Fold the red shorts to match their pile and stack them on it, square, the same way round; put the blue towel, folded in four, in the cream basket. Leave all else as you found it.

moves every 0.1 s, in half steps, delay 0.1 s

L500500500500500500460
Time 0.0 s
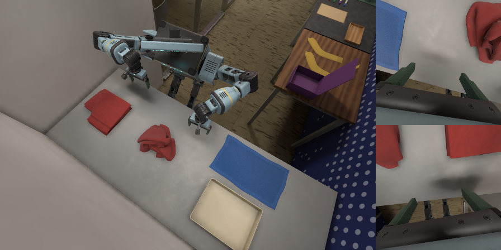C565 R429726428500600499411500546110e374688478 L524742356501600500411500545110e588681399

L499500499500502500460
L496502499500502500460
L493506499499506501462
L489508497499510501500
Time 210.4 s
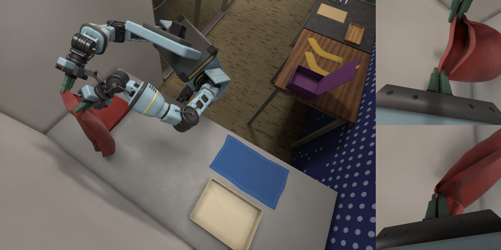C565 R371654359458545421535588531004e404665470 L394654333417545466535588532004e502670336

hold
hold
hold
hold
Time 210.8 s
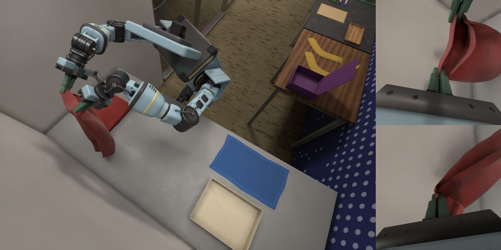C565 R371654359458545421535588531004e404665470 L394654333417545466535588532004e502670336

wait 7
R497500503 L500500503
R494500506 L497500506
R493500507 L494500509
R492498509500498500500 L493498510
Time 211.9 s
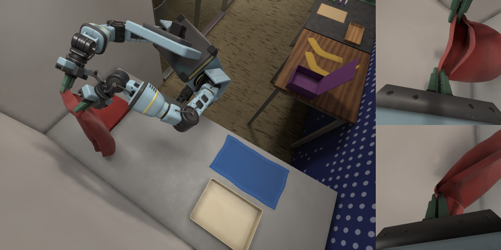C565 R371654359458545421535588531004e404665470 L393654334417545467535588532004e502670336

R489498511 L490498513499498501500
R485500516 L489500517
R483502517 L488500521
R480500520501498501500 L485500524501500501500
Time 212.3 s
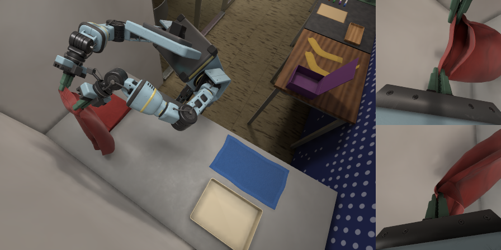C565 R368654362459545420535588532004e403666472 L391654337417544466534588532004e500669337

R478500523 L481500526501498501500
R475500526 L478500531501498501500
R471500530500498503500 L475500534
R469500531 L475500537500498503500
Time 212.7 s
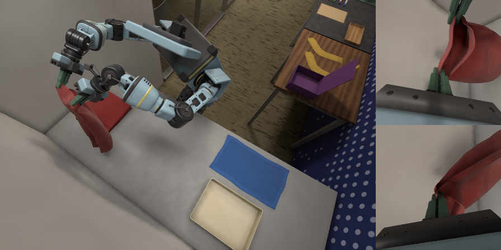C565 R363655366460545420534588533004e400667476 L387655342417544465533588533004e496668341

R465500533501498501500 L474500539
R465500533501498501500 L472500540500498503500
R465500536501498501500 L471500541e475488529
R466502534500496500500 L471502541501498501500
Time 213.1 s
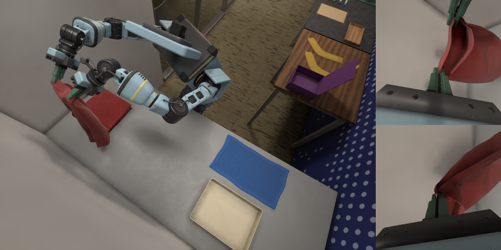C565 R356655373461545420532588534004e397669481 L381655350417543464532588534004e489667346

R464500534 L471500541501498501500
R464502534500498503500 L471502541501498501500
R465500536501498504500 L472502540500498503500
R466500534 L472500540500498503500
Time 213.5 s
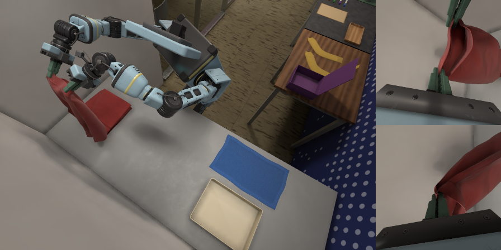C565 R349655381462546419531588536004e395670486 L375655359417543464530588536004e483666353

R464500534501498501500 L471500541500498503500
R464502534501496501500 L471500541
R465502533 L472502540501498501500
R468500533501498501500 L475500537501498501500
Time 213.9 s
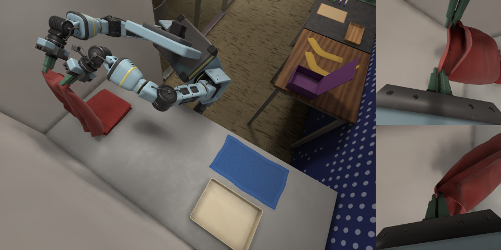C565 R341656388463546419529588537004e393672489 L368656368417542463529588537004e477665361

R471500530 L478500534500498503500
R473500527500498503500 L479500533500498503500
R475500523 L481500529
R478500520 L483500526
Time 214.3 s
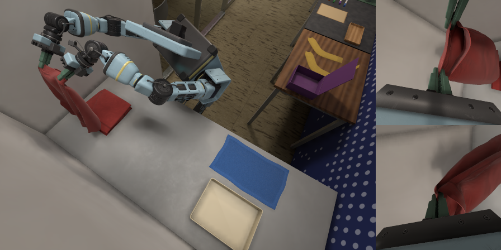C565 R335656394465546419527588538004e392673491 L363656375418542462527588538004e472665369

R482500519501500501500 L488500521500498500500
R485500516 L489498517e493492527
R487498513 L492498514500498503500
R490500510 L493498513
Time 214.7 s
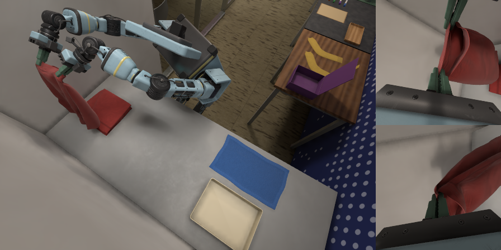C565 R331656398465547419526588539004e392673492 L359656380418542461527588539004e470664376

R492500506500498500500 L494502509
R493500504 L496500504
hold
L501498501
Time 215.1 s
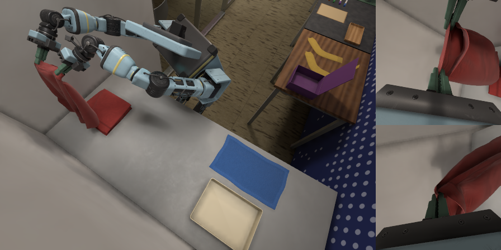C565 R329657400466547418526588539004e392673492 L358656382418541460525588539004e469664378

L501498501
hold
hold
hold
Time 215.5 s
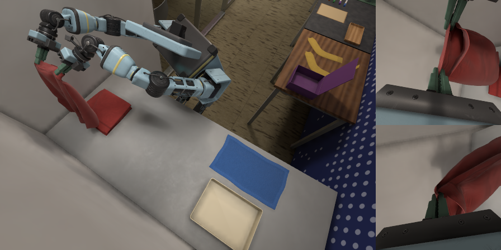C565 R329657400466547418526588539004e392673492 L358656382418541461526588539004e469664378

hold
hold
hold
hold
